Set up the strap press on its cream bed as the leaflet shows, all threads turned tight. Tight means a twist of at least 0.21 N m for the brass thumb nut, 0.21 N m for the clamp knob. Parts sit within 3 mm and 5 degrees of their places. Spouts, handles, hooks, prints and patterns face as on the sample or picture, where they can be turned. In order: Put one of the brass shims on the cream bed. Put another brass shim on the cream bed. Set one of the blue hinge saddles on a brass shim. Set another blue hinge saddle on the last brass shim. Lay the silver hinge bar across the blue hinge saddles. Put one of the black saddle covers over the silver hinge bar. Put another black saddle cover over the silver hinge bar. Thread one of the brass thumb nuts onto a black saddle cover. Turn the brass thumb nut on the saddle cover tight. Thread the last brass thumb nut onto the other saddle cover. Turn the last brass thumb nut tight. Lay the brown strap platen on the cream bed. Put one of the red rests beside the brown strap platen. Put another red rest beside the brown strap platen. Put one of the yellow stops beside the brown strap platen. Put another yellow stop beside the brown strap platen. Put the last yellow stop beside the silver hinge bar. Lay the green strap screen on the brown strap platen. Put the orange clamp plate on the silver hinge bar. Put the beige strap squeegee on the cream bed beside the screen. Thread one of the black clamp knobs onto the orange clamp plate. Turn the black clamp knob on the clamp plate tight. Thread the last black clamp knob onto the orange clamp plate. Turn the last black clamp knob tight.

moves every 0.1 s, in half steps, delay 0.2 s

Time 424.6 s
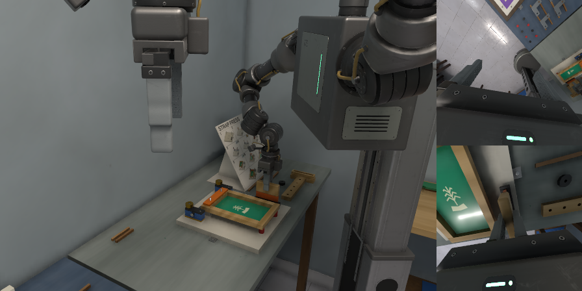C521 R549655542500600500550500587017e530566602 L486532343500600500498500600110e549453338

R500506500
R502508498
R502510500
R500510500
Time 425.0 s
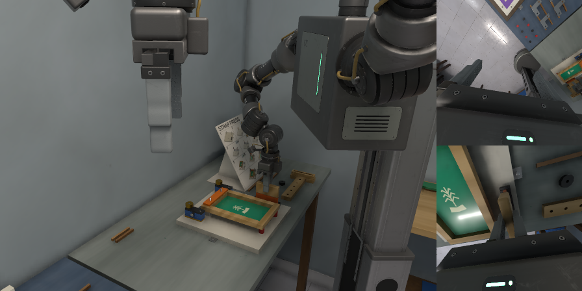C521 R549657542500600500550500587017e532566603 L486532343500600500498500600110e549453338

R500510500
R500508500
R500506500
R500504500
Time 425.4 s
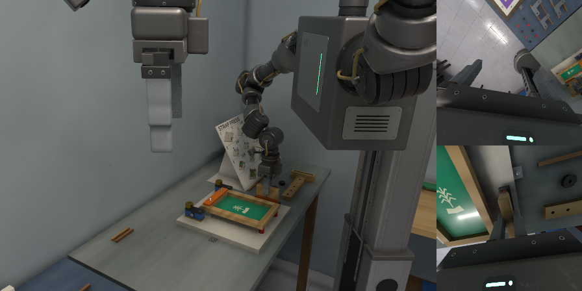C521 R549659542500600500550500587017e534567603 L486532343500600500498500600110e549453338

hold
hold
R500500500500502500519
hold
hold
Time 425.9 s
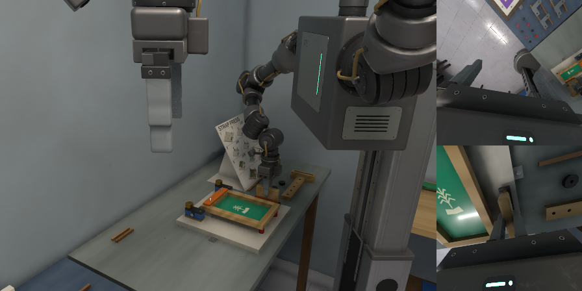C521 R549660542500600500550500586017e534568603 L486532343500600500498500600110e549453338

hold
hold
hold
R500498500
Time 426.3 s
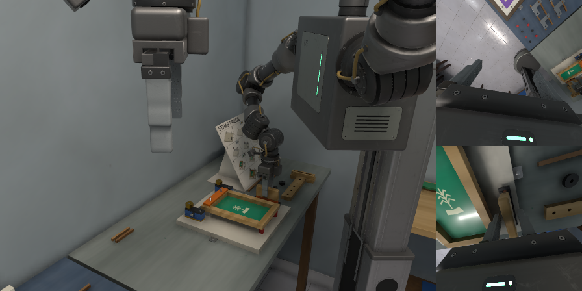C521 R549660542500600500551500586036e534568603 L486532343500600500498500600110e549453338

R500490500
R500478500
R500460500
R503450507e461482490
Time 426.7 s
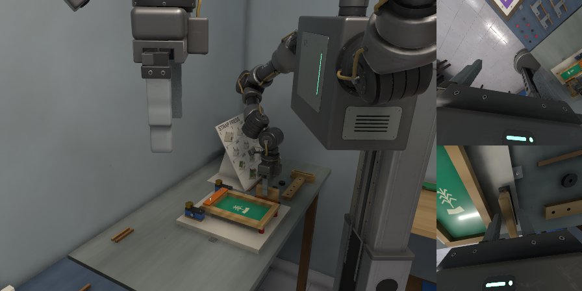C521 R549658542500600500551500586036e534567603 L486532343500600500498500600110e549453338

R515462535
R528482565
R537510583
R534532589500498500514
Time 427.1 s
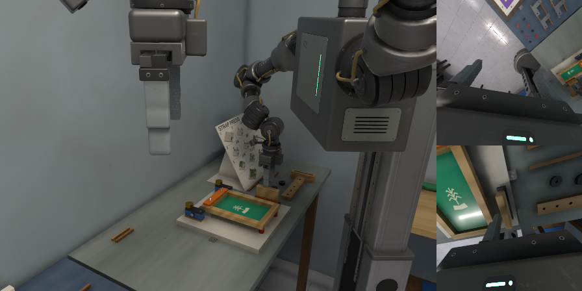C521 R551650546500600500551500586036e532562605 L485532342500600500498500600110e549453338

R530542590
R525544583500500502500
R521540568
R519534556
